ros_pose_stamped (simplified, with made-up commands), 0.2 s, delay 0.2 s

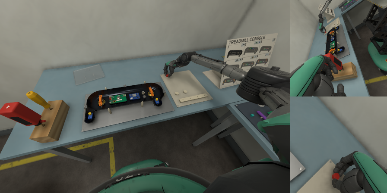R 649 -346 18, 0 0 -100, 97 26 0, 12, tips 15 34 124, 24 61 125, 6 61 125, -10 40 61, -21 40 56. L 342 460 223, -1 0 -100, -26 97 0, 16, tips 17 -25 107, 17 -68 108, 6 -43 74, -10 -41 66, -21 -39 59. Base. Head -15 47. Camera 117 -20 516, 59 -18 -79, -25 -97 2
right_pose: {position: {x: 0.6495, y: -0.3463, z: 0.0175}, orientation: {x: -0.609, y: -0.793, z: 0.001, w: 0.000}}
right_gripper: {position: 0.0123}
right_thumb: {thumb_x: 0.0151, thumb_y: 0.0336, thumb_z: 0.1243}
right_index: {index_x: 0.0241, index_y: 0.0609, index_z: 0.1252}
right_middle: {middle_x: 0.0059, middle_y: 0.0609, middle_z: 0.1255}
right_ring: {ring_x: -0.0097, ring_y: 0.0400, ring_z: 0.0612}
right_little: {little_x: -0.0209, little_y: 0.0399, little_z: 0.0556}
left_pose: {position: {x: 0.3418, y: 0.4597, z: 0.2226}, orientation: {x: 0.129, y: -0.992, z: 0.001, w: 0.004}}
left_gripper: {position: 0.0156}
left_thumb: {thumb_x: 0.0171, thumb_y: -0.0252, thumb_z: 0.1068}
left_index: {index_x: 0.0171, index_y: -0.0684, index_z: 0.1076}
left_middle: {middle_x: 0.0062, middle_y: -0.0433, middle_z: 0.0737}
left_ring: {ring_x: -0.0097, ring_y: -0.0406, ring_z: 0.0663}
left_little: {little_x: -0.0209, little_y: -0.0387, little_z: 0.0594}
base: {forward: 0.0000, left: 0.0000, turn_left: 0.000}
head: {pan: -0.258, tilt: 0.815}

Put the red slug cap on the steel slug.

right_pose: {position: {x: 0.6497, y: -0.3473, z: 0.0436}, orientation: {x: -0.609, y: -0.793, z: 0.001, w: 0.000}}
right_gripper: {position: 0.0000}
right_thumb: {thumb_x: 0.0151, thumb_y: 0.0394, thumb_z: 0.1232}
right_index: {index_x: 0.0229, index_y: 0.0580, index_z: 0.1242}
right_middle: {middle_x: 0.0059, middle_y: 0.0586, middle_z: 0.1247}
right_ring: {ring_x: -0.0097, ring_y: 0.0410, ring_z: 0.0592}
right_little: {little_x: -0.0209, little_y: 0.0409, little_z: 0.0536}
left_gripper: {position: 0.0153}
left_thumb: {thumb_x: 0.0171, thumb_y: -0.0253, thumb_z: 0.1068}
left_index: {index_x: 0.0167, index_y: -0.0684, index_z: 0.1075}
left_middle: {middle_x: 0.0062, middle_y: -0.0433, middle_z: 0.0739}
left_ring: {ring_x: -0.0098, ring_y: -0.0407, ring_z: 0.0664}
left_little: {little_x: -0.0206, little_y: -0.0386, little_z: 0.0593}
